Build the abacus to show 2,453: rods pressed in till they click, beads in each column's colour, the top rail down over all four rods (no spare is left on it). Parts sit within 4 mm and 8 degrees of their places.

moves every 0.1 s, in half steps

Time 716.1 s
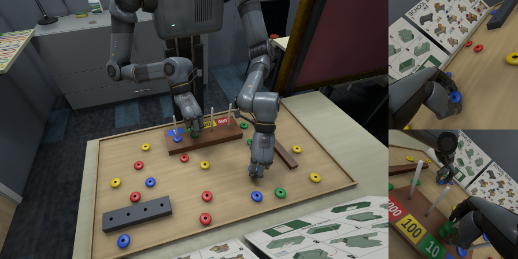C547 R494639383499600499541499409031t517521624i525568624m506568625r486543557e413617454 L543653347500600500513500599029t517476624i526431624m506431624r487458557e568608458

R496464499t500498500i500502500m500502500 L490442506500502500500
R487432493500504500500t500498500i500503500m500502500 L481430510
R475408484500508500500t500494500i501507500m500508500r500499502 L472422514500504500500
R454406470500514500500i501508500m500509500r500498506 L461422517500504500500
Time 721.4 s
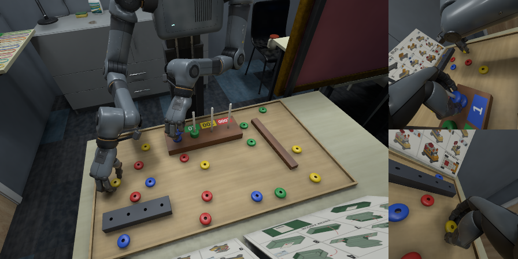C547 R426655337499600500468500405028t517524624i525569625m506569624r487542557e410614447 L477640380501600500537500593029t517476624i526431624m506431624r487458557e540617470

R501484502 L500498500t501493499i500504499m500504499r500499500
R503460503 L500496500t500499500i500501500m500501500r500499500e513496491
R515428508500496500500 L500486500t500501500i500499500m500499500r500501500e518494484
R529404515500490500500 L502472500t500501500i500498500m500498500r500501500e518492478
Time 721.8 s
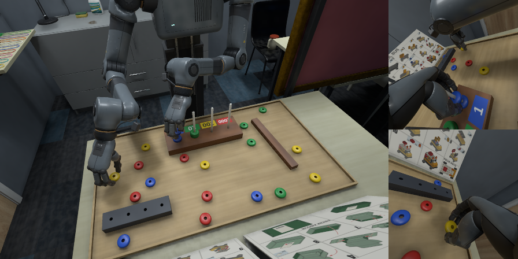C547 R428644338499600500470500405028t517524624i525569625m506569624r487542557e410613447 L477638380501600500537500593032t517478624i526430625m506430625r487458557e542616468

R547400528500486500500 L506440499t500501500i500498500m500497500e531482458
R561406538500482500500 L513410499t500502500i500497500m500497500e546468437
R575422545500478500500 L535402498502498500500t500507500i501493500m500493500r500501503e565460436
R583436549500476500500 L562414499502494500500r500501505e581458446
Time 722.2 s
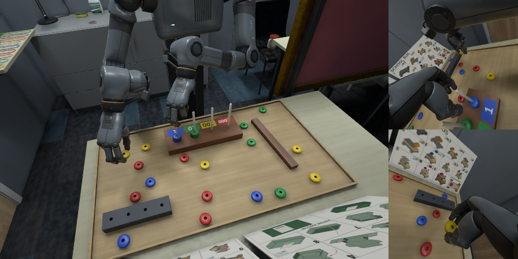C547 R442626347499600499484499401028t517524624i525569625m506569624r487542557e409613446 L482620380501600500536499593040t517481624i526424625m506425625r487459558e552610456

R590450553502476500500 L591436500502490500500m500495500r500501505e586468476
R592458554502474500500 L612460499501490502500r500501506e578486511
R593466556500472500500 L622482497500488500500r500500505
R595472558500472500500 L624500498500488500500r500500504
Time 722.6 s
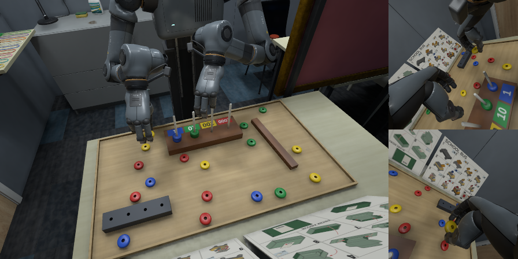C547 R462617359498600499503499400028t517524624i525569625m506569624r487542557e412614445 L507612379501600500527500596047t517485624i526422624m506422625r487460565e569607457

R595478556500474498500 L624514498500488500500
R595482556500474498500e520502484 L622528497502488499500r500500501
R595488556502472500500e523502483 L616546498502490499500
R593490556502472500500e531504485 L606562497500490500500
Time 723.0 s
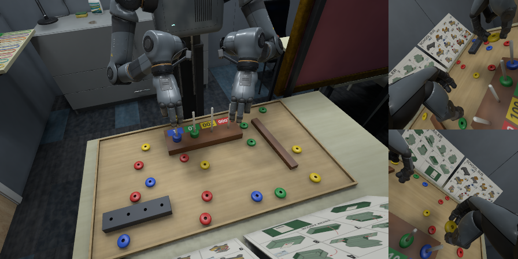C547 R483614371498600499524500403028t517524624i525569625m506569624r487542557e417615442 L533620378500600501520499598047t517485624i526422624m506422625r487460566e581608470

R595492556500472498500e534504486 L589582497500490500500
R595494558500472498500 L572598499500492500500
R591498556500474500500 L551608500
R587500550500476500500 L533608500498498500500
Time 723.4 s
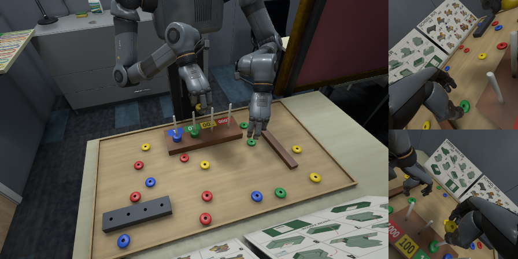C547 R503613384498600498543499410028t517524624i525569625m506569624r487542557e425615439 L547642378500600502515498599047t517485624i526422624m506421625r487460566e584609483

R565500539500482498500 L515586499
R537498524500488498500 L502556500
R516500510 L498524500
L498506500
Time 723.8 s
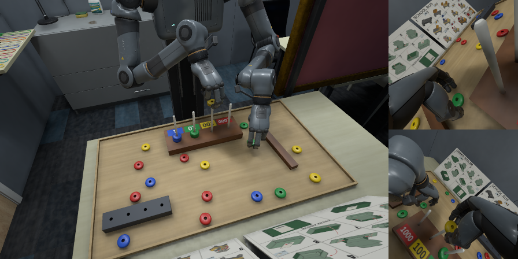C547 R511613388499600498549499413028t517524624i525569625m506569624r487542557e430615437 L548652378500600501515499599047t517485624i526422624m506421625r487460566e583611486

R500500500
Rt501513497m500493497r500501500
L500500500t500497500i500502500m500503500
R500508500 L502508500t500495500i500505500m500505500
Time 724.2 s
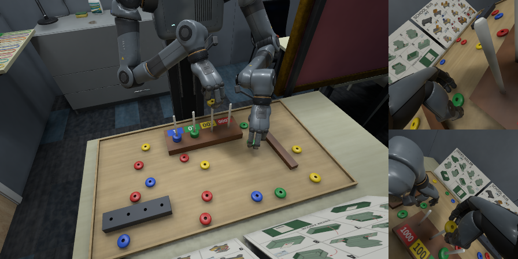C547 R511613388499600499549499413028t517523624i525568625m506568624r486543557e430616437 L548653378500600501515499599045t517484624i526422624m506423625r487460566e583611486

R500518498 L504518501500500498500t500495500m500505500
R500524498 L502520500t500495500i500505500m500505500
R500528500 L500514500t500496500i500505500m500505500
R500536500 L500508500t500496500m500505500
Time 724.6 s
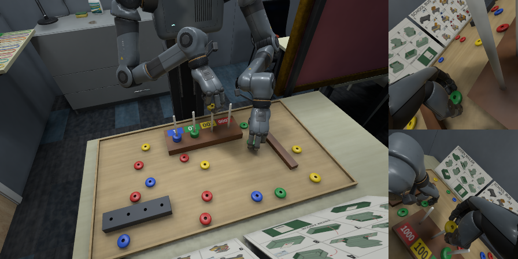C547 R511618388499600499549499413028t517523624i525568625m506568624r486543557e428616439 L549656378501600501515499599034t517479624i526428624m506428625r487460566e582612486

R500548500 Lt500496500i500504500m500505500
R500568500 Lt500495500i500504500m500505500
R500580500i500494499m500494498 Lt500499500i500499500m500501500
R500576500 Lt500494499i500501500m500502499
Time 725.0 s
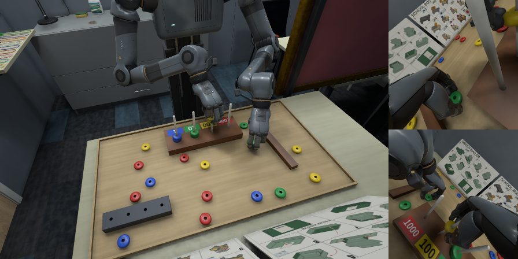C547 R511634388499600499549499413028t517523624i525568625m506568624r486543557e424617445 L549656378501600501515499599031t517479624i526430625m506432625r487460566e582612486

R500558500 Lt501489497i500503499m500503498r500500497
R500532500 Lt501486497i500506499m500505498
Lr500500497
Li499507499m500507498r500500497
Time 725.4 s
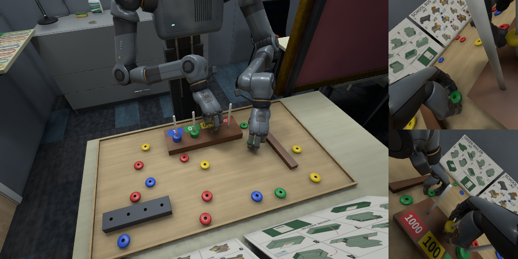C547 R511640388499600499549499413028t517523624i525568625m506568624r486543557e422618447 L549656378500600501515499599029t517476623i526430625m506432625r487460563e582612486

Lr500500497
hold
Lr500500497
hold
Le480512505
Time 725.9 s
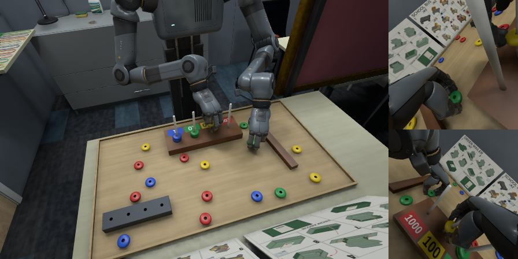C547 R511640388499600499549499413028t517523624i525568625m506568624r486543557e422618447 L549656378500600501515499599028t517477624i526431625m506432625r487460559e582612486

Lr500499498e456526510
Re496496493 Le444528511
Le440526510
L501504502r500499499e453518507
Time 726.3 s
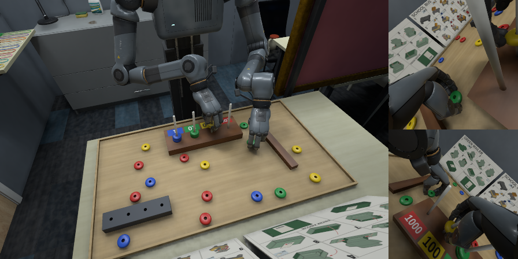C547 R511639388499600498549499413028t517523624i525568625m506568624r486543557e421617446 L548656378500600501515499599028t517477624i526431625m506432625r487459557e571617488

hold
hold
Rt501510498i500495499m500495499
R500496500t500504500i500498500m500498500
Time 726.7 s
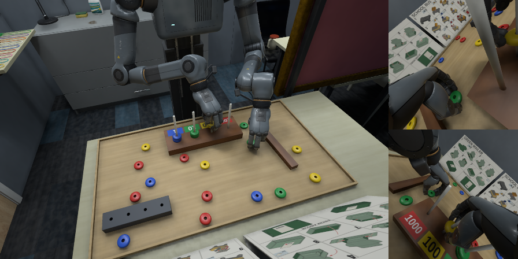C547 R511640388499600499549499413028t517523624i525568625m506568624r486543557e421617447 L548656378500600501515499599028t517476624i526431625m506432625r487458557e569618489

R500484500t500499500i500501500m500501500
R498466500t500499500i500501500 L501500502
R488434497500504500500t500498500i500502500m500502500 L500488502
R474408496500510500500t500498500i500503500m500503500 L498470501
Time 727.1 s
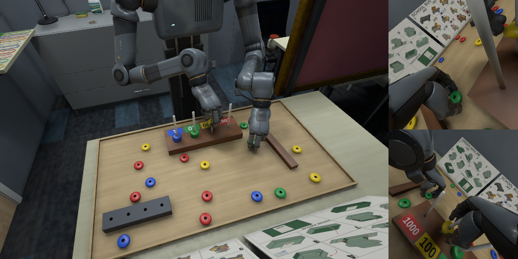C547 R510632388499600498548499412031t517522624i526570625m506569624r486543557e422617445 L549655378500600501515499599028t517477624i526431625m506432625r487458557e569618489

R451408490502518500500t500495500i501507500m500506500r500499503 L494446501
R429424487502526500500t500493499i501508499m500508500r500498506 L489428501
R412448482501532502500r500497507 L477414501
R402474480501536502500t500497500r500499506 L467408502500502500500
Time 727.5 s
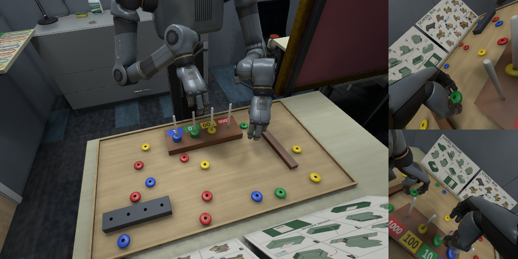C547 R496615385499600499532500405045t516516623i526578625m506577624r487541562e422617444 L546640378500600501515499599028t517477624i526431625m506432625r487458557e569617486

R398494479501538502500i500501500r500500504 L452410504500504500500
R396504480500538502500r500500503 L439418505500506498500
R398514481500538502500e457498541 L426430507502508499500
R400526479502538500500e460496544 L418442508502508500500
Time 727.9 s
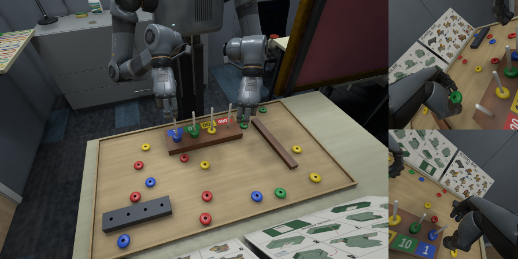C547 R474615381499600500504500400047t516515624i526579625m506578624r487540566e414617452 L533622380501600501519499598028t517477624i526431625m506432625r487458557e567616476

R402538478502536500500e465496549 L409456509500508500500
R408552481500534502500e470496554 L405466510500508500500e481490458
R417574484500530502500e473496559 L401476510500508500500e495484453
R432592485500526502500e477494558 L403484511500508502500e504478450
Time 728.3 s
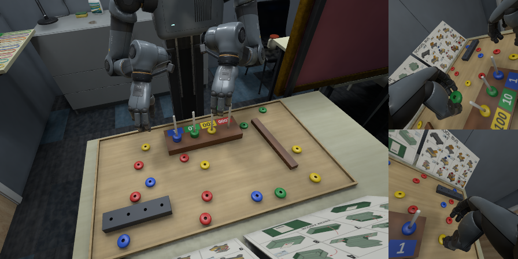C547 R454627377499600501478501402047t516515624i526579625m506578624r487540567e407616464 L512614382502600501525499597028t517477624i526431625m506432625r487458557e563614467

R449606489500520502500 L409492509501508502500e501478453
R468608494500512500500 L420498507501508502500e500476457
R484588498500506500500 L441500506500506500500e497484470
R496558501 L466500504500504500500
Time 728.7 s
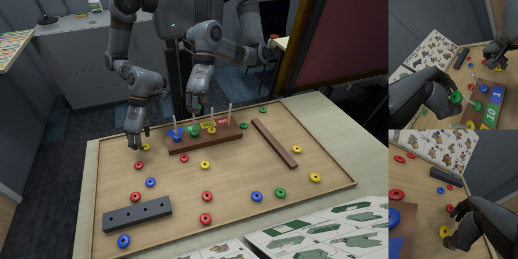C547 R446646375499600502468502405047t516515624i526579625m506578624r487540567e405615473 L496613383502600501530499596028t517477624i526431625m506432625r487458557e562609458

R500528500 L485500502
R502508500
hold
L500500500
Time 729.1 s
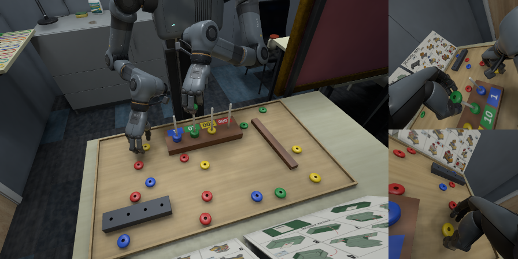C547 R445652375499600502468501405047t516515624i526579625m506578624r487540567e406615474 L493613384502600501531498595028t517477624i526431625m506432625r487458557e561609457

R500500500t500503500i500497500m500498500
R500508502498500500500t500505500i500495500m500496500 L502504500
R501516504t500505500m500496500 L504512501
R501518504498500500500t500505500i500495500m500496500 L503520503
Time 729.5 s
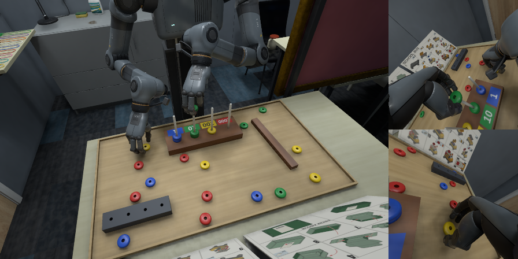C547 R445654375499600501468500405039t516519624i526574625m506575624r487540567e406615475 L494615384502600501531498595028t517477624i526431625m506432625r487458557e562610458

R501516502t500505500i500495500m500496500 L502526500
R500508500m500496500 L500536500
Rt500505500i500495500m500496500 L500548500
Ri500495500m500496500 L500568500
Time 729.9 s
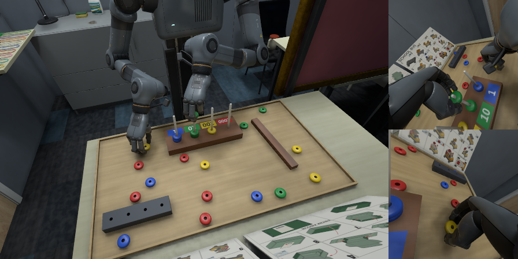C547 R446656376499600500468500405032t516522624i526570625m506570624r487540567e406615475 L494624384502600501531499595028t517477624i526431625m506432625r487458557e563611461

Rt500501499i500500501m500496500 L500582500
Ri500501500m500496500 L500576500
Rt501507499i500497499m500499500 L500558500
Rt501512498i500495499m500498499r500500498 L500532500
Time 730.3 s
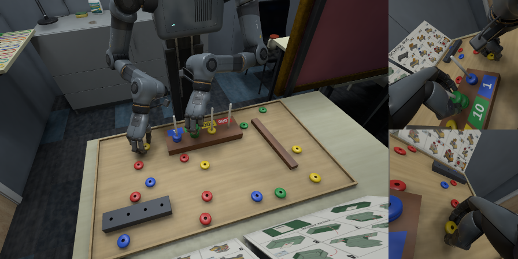C547 R445656375499600500468500405030t516522624i525569625m506569625r487540567e406615475 L494639384502600501531498595028t517477624i526431625m506432625r487458557e564614467

Rr500500497
Rt501511498m500497499
R500502500i500494498r500500497
Rr500500497
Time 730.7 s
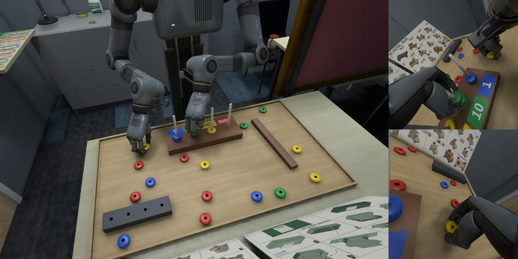C547 R445656375499600500468500405029t516523624i526569625m506569624r487540563e406615475 L494640384501600501531499595028t517477624i526431625m506432625r487458557e564614468

Rm500496498
Rt501512498i499493499m500495498r500500497 Lt500491499i500505499m500504499r500499500
Rt502513498 L500498500t500497500i500502500m500502500
Rr500500497 L500496500t500501500i500499500m500499500r500501500
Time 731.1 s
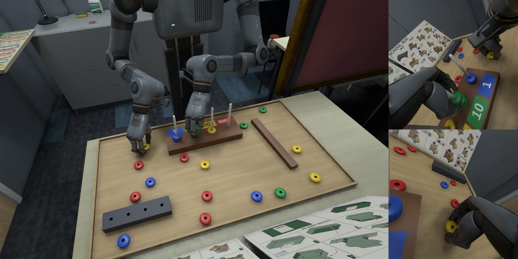C547 R445656375499600500468500405029t516524624i525569625m506569624r487540560e406615475 L494639384501600501531499595030t517477624i526431625m506432625r486457557e564614468

Rr500501498 L500484500i500498500m500499500r500501500
L502468499t500502500i500498500m500498500
L509434498500496500500t500502500i500497500m500498500
R500500500r500501499 L519406497500490500500t500505500i501495500m500493500r500500502e501486469
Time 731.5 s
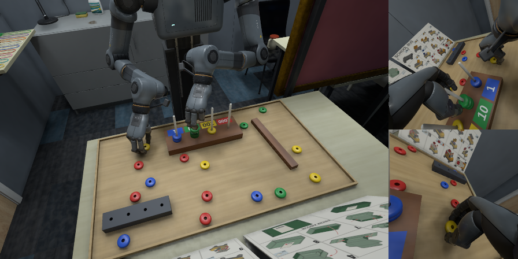C547 R445656375499600500468500405028t516524624i525569625m506569624r487541558e406615475 L495628384501600501528499596034t517480624i526428625m506429625r487458557e564613465

R500484500 L539402493500484500500t500506500i501493500m500491500r500501505
R502464500 L560414490500476500500r500502506
R506440501500498500500r500501499 L577440488500468500500r500501506
R512422503500496500500 L590468485500462500500r500500505
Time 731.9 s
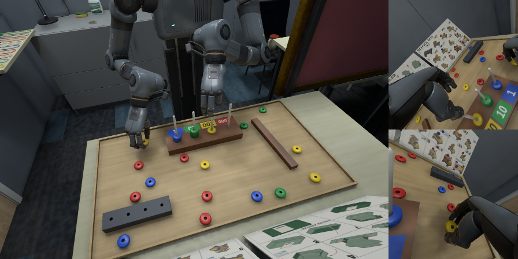C547 R446646376499600500469500405029t517524624i525569625m506569624r487542557e406615474 L509613381500600501509499600047t517485624i526422625m506421625r487460563e566610461

R520408503500494502500e499500469 L595488484500460498500
R530402505500490500500e502502457 L596500485500460498500r500500502
R543408509500484500500 L597506483500460500500r500500501
R553418511500480500500 L597508483500460500500
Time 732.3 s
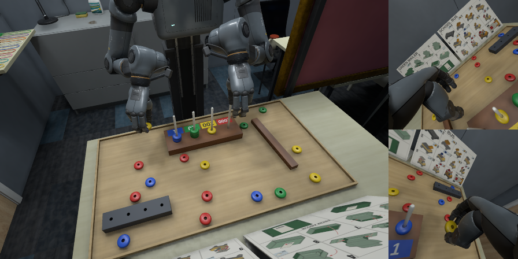C547 R454626377499600499478499402029t517524624i525569625m506569624r486543556e407616466 L530613378500600501478499598047t517485624i526422625m506421625r487460566e569611465

R563430511502476500500 L595508484500460498500
R571442513502474500500 L595512484500460498500
R577456515500472500500 L595516484500460500500
R581468516500470500500 L595520484500460500500e517496508
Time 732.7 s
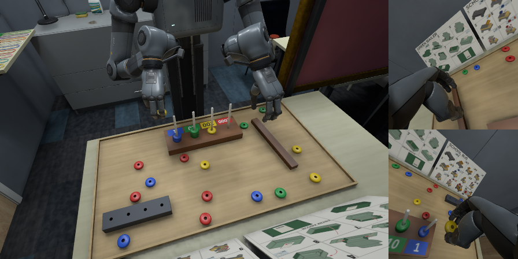C547 R470614380499600499498499400029t517524624i525569625m506569624r486543556e413617454 L551616374499600502449498586047t517485624i526422625m506421625r487460566e572611467

R581478516500470500500 L595524484500462500500e517494506
R583484516500470500500 L593530484498462500500e513496505
R583492516500468500500 L590540485499462498500
R583496516500468498500 L588550487500464498500
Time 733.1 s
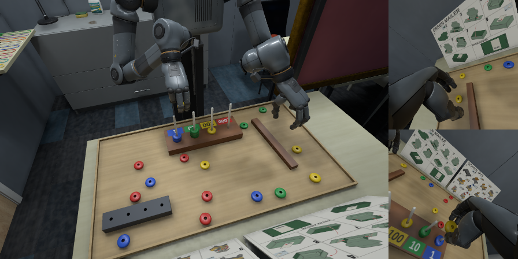C547 R488611384498600499522499402029t517524624i525569625m506569624r486543556e420616445 L572623371499600502427498568047t517485624i526422625m506421625r487460566e575610468

R583500516500470498500 L582562485500466500500
R583502516500470498500 L575576488500468500500
R579502515500470500500e528494470 L560594490498474500500
R569504513500474500500 L543602492499482498500
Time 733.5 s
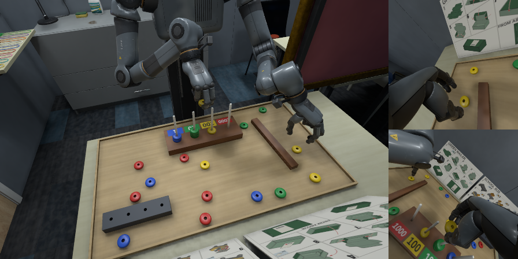C547 R506612387498600498543499410029t517524624i525569625m506569624r486543556e427616439 L587642368498600502414498550047t517485624i526422625m506421625r487460566e575610469

R549506510500482498500 L521584497500490498500
R529506507500488498500 L506556499
R513502505 L498528501498500500500
hold
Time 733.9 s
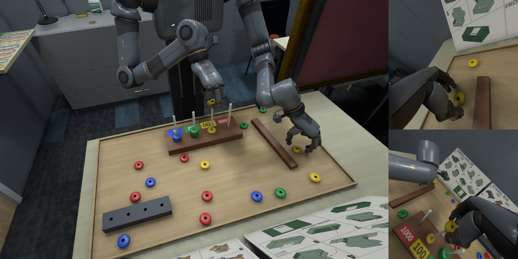C547 R511613388498600499550500413029t517524624i525569625m506569624r486543556e430615436 L589652368499600502412498548047t517485624i526422625m506421625r487460566e573612470

Rt501512497
hold
R499502498 L500502498t500497500i500503500m500504500
R499510498 L500510498t500495500i499506500m500506500
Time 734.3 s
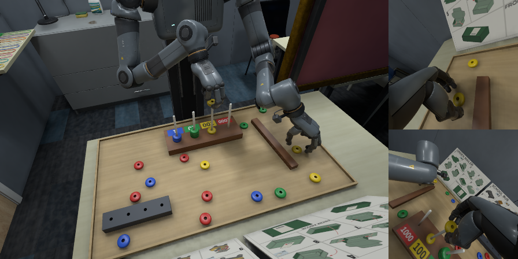C547 R511613388499600499550499413029t516524624i525569625m506569624r486543556e430615437 L589653368499600501412499548045t517484624i526423625m506423625r487460566e573612470

R500518498 L499516498t500495500e504498499
R500524498 L500518498t500495500i499506500m500506500
R500528500 L500516498t500495500i499506500m500506500
R500536500 Lt500495500i499506500m500506500
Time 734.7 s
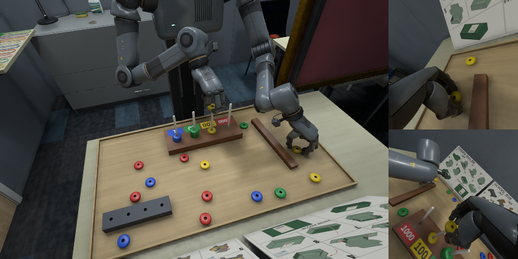C547 R511619388499600499550500413029t516524624i525569625m506569624r486543556e428616439 L589656367499600501412499548032t517479624i526430625m506430625r487460566e573611470

R498548500 Lt500495500i499507500m500506500
R498566500 L500502502t500498499i500502499m500502499
R500582500 Lt501493498i500504498m500503498r500500499
R500576500 Lt501488497i500505498m500504498r500500497
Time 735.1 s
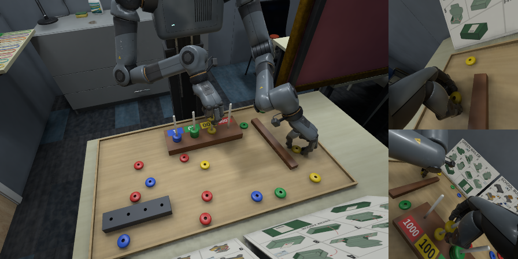C547 R511632388498600499550500413029t516524624i525569625m506569624r486543556e423617444 L588656367499600501412499548030t517479624i525432625m506432625r487460566e573611470

R500558500 Lt501486497i500506499m500506498
R500532500 Lr500500497
Lr500500497
hold
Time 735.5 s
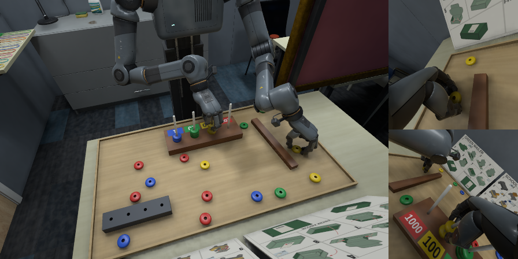C547 R511640388499600499550500413029t516524624i525569625m506569624r486543556e421617447 L588656367499600501412499548029t516477623i525432625m506432625r487460562e573611470

Lr500500497
hold
Lr500500497
R500498498
hold
Lr500499499
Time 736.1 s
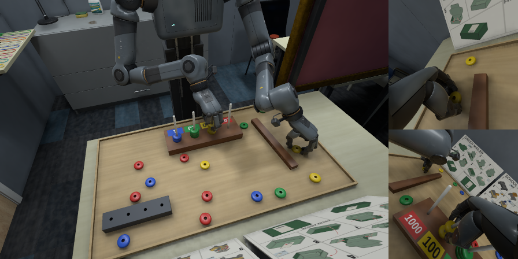C547 R511640388499600499550500413029t516524624i525569625m506569624r486543556e422617447 L588656367499600501412499548029t516477623i525432625m506432625r487460558e573611470

hold
hold
R500498498t500506499i500496499m500498499 L500484500r500499499
R500494498t500501500i500499500m500499500 L498464500500502500500
R500486500t500499500i500501500m500501500 L489438501500504500500
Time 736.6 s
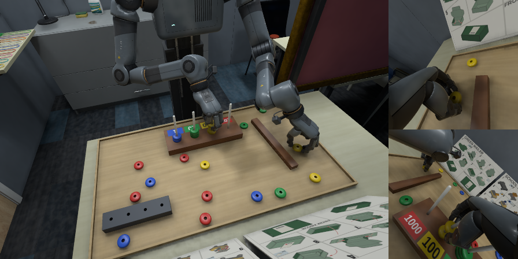C547 R511639388499600499550500413030t516522624i525568625m506569624r486543556e422617446 L588652367499600501413499548029t516477623i525432625m506432625r487458557e574611470

R500472500t500499500i500502500m500502500 L480420505500506500500
R498442500t500499500i500503500m500503500e510494478 L467410508500512500500
R499412496t500498500i500503500m500504500e519490464 L454412511500520500500
R497404481500496500500t500493500i501509500m500508501r500499504e528488453 L443422515500524500500
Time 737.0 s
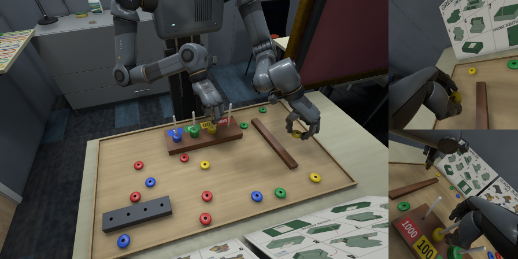C547 R511627387499600498550499413034t516521624i526571625m506572624r486543556e424616442 L582634369499600500417499556029t516477623i525432625m506432625r487458557e575611470

R495414462500494500500t501494500r500498506e527484449 L436436517502526499500
R492440434500490500500r500498508 L430446518502528499500
R490468409500486500500i500502500 L423454518500530500500
R486492391500482500500r500500504 L421464520500532500500e500502502
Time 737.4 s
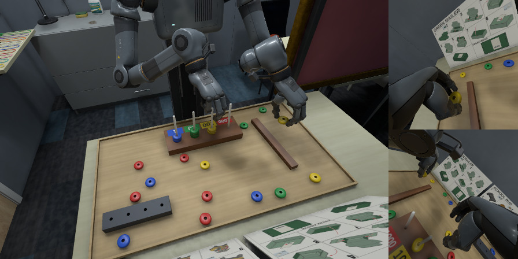C547 R510613374499600499556499417047t517515624i526579625m506578625r487540564e428612431 L567621373500600501431500573029t516477623i525432625m506432625r487458557e574611470

R485506385500482500500 L421470520502532500500
R484518381500482500500r500500502 L421476522502532500500
R486528383498482500500i500499500 L421480522500532500500
R485544387498484500500 L421484522500534500500
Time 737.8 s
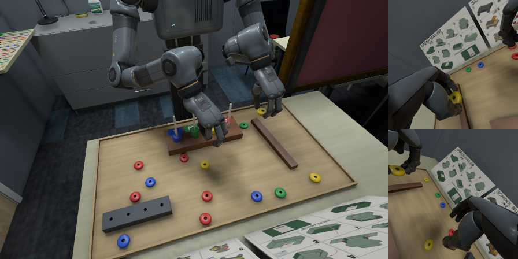C547 R506617348499600499567500426047t517515624i526579625m506578625r487540567e429605420 L549616378501600501451500587029t516477623i525432625m506432625r487458557e573612470

R485560393498484500500 L419488521501534502500
R488578408498486500500 L419492521501532502500
R490596423498490500500 L419492521500532500500
R493608445498492500500 L418494523500534500500t503488498i499506498r500499500e492498490
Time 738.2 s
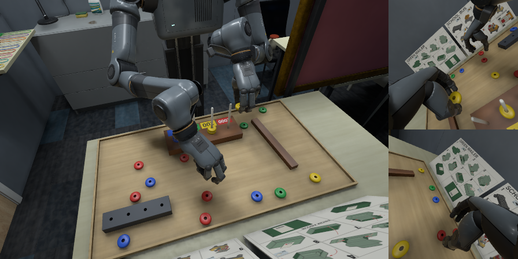C547 R504632328499600500575501433047t517515624i526578625m506578625r487540567e433599413 L531613383501600500475500597029t516477623i525432625m506432625r487458557e570613469

R494610466498494500500 L421498522502532500500
R496588484 L425498521502530500500
R499558496 L432498518500528500500
R498530500 L449498514500522502500
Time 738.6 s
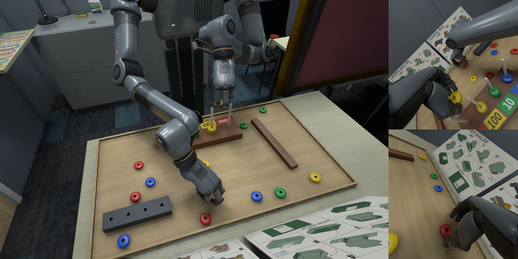C547 R503650323499600499576500436047t517515624i526578625m506578625r487540567e437599413 L515613387502600501498500600029t518477624i525432624m506432625r486457557e567612466

R500510502 L469500509500514502500
L486500505t500488498
hold
L500500500
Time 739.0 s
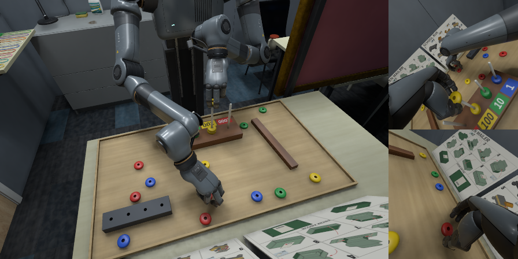C547 R503652323499600499576500435047t517515624i526578625m506578625r487540567e437599413 L510613389501600500504500600029t517477624i525432624m506432625r486457557e567613466

hold
hold
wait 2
R500502502
hold
